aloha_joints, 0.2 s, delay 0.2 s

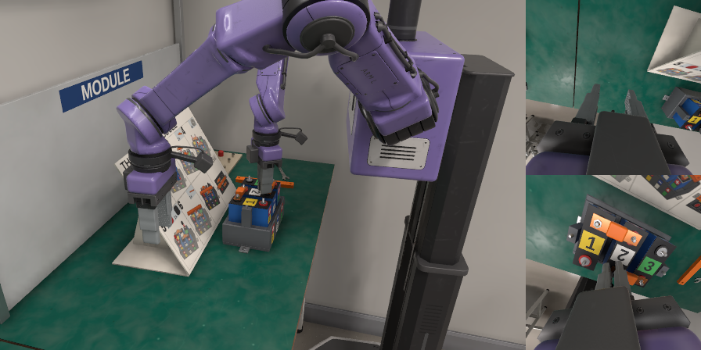R joints 135 -7 42 122 -45 -35 66, 321 -8 935, 0 0 -100, 49 -87 0, 9. L joints 149 43 11 110 -39 -64 43, 466 337 1013, 0 0 -100, -3 -100 0, 46. Torso joints 820. Base. Camera 195 943 1435, 12 -89 -44, -99 -15 3
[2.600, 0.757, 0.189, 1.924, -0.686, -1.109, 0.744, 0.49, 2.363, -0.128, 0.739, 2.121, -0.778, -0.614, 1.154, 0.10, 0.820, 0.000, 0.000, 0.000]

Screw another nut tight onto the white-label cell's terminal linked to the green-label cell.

[2.599, 0.756, 0.190, 1.923, -0.685, -1.109, 0.743, 0.49, 2.349, -0.111, 0.749, 2.126, -0.821, -0.628, 1.077, 0.14, 0.820, 0.000, 0.000, 0.000]
